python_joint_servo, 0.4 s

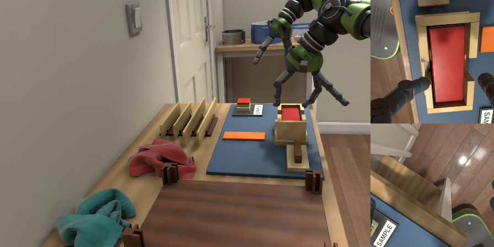R joints 8 14 87 41 -75 105, 632 -217 137, 24 2 -97, -47 -87 -13, 126, tips 0 -75 146, 12 74 147, -12 74 147. L joints -29 -15 116 -30 -71 -135, 401 110 107, 2 4 -100, 97 25 3, 102, tips 0 62 146, 12 -106 126, -12 -10 146. Torso joints 780. Base. Camera 81 967 427, 60 -71 -37, -78 -62 -9
right.servo_j([0.133, 0.239, 1.526, 0.722, -1.301, 1.836])
right.gripper.move(0.126)
right.move_thumb(0.000, -0.075, 0.146)
right.move_index(0.012, 0.074, 0.147)
right.move_middle(-0.012, 0.074, 0.147)
left.servo_j([-0.509, -0.269, 2.030, -0.528, -1.244, -2.352])
left.gripper.move(0.102)
left.move_thumb(0.000, 0.062, 0.146)
left.move_index(0.012, -0.106, 0.126)
left.move_middle(-0.012, -0.010, 0.146)
torso.move(0.780)
base.move(0.000, 0.000, 0.000)

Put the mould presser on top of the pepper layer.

right.servo_j([0.133, 0.238, 1.528, 0.721, -1.302, 1.837])
left.servo_j([-0.465, -0.313, 2.062, -0.513, -1.201, -2.355])
left.gripper.move(0.086)
left.move_thumb(0.000, 0.050, 0.146)
left.move_index(0.012, -0.062, 0.147)
left.move_middle(-0.012, -0.031, 0.146)
